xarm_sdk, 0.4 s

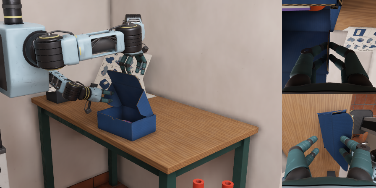R 549 -54 277, 1 0 -100, -100 -1 -1, 55, tips 19 -36 131, 19 35 131, -19 36 131, -19 -36 131. L 507 73 144, 95 6 -30, -7 100 -2, 0, tips 19 5 130, 19 -7 131, -19 -7 131, -19 5 130. Base. Camera -407 -1219 611, 63 73 -28, 76 -65 0
right.set_servo_cartesian([548.6, -53.8, 277.0, -179.7, 0.2, -89.3])
right.set_gripper_position(419)
right.move_thumb(18.9, -36.1, 131.1)
right.move_index(18.6, 35.2, 131.1)
right.move_middle(-18.6, 36.4, 130.8)
right.move_ring(-18.6, -35.9, 131.0)
left.set_servo_cartesian([506.5, 73.0, 143.6, -176.3, 72.3, -172.3])
left.set_gripper_position(0)
left.move_thumb(18.7, 5.1, 130.5)
left.move_index(18.6, -7.1, 130.7)
left.move_middle(-18.6, -7.3, 130.6)
left.move_ring(-18.6, 5.1, 130.4)
base.move(0.0, 0.0, 0.0)

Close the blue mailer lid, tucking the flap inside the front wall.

right.set_servo_cartesian([503.8, -51.5, 226.0, -180.0, 0.1, -88.2])
right.set_gripper_position(426)
right.move_thumb(18.9, -36.0, 131.1)
right.move_index(18.6, 36.3, 130.6)
right.move_middle(-18.6, 36.7, 130.6)
right.move_ring(-18.6, -36.7, 130.7)
left.set_servo_cartesian([506.9, 72.8, 143.3, -175.4, 72.5, -171.4])
left.move_thumb(18.7, -17.0, 117.4)
left.move_index(18.6, 27.8, 104.4)
left.move_middle(-18.6, 27.8, 104.5)
left.move_ring(-18.6, -28.4, 104.4)
base.move(0.0, 0.1, 0.0)
